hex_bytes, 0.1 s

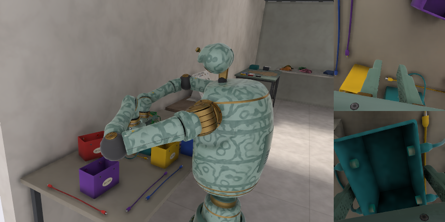R -100 599 1332, 1 100 0, -43 0 -90, 107. L -117 528 1060, 8 99 14, -90 1 44, 26. Base. Camera 688, 2 31 95, 100 -6 0

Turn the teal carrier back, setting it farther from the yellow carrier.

8008008008008008000DE800800800800800800C47800800800
